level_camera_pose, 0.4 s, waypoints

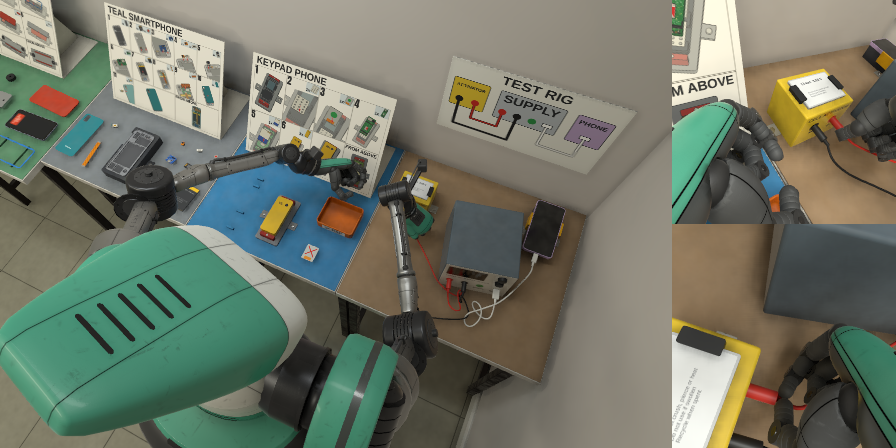R 167 1151 586, -13 90 41, 80 34 -50, 0, tips 16 37 107, 19 52 108, 6 45 63, -10 42 56, -22 42 51. L 17 1078 627, 50 65 -57, -67 -12 -73, 13, tips 17 -27 107, 17 -67 108, 6 -43 73, -10 -40 66, -22 -39 59. Base. Camera 1988, -3 89 45, 100 4 0
R542788396487590541580534450000t500500500i500500500m500500500r500500500l500500500 L504770407550565443433488427013t500500500i500500500m500500500r500500500l500500500 B500500500

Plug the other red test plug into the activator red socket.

R542788396486590541580534450000t502506497i501494496m500499501l501499501 L504770407550565443433487427014i500500499r500500499
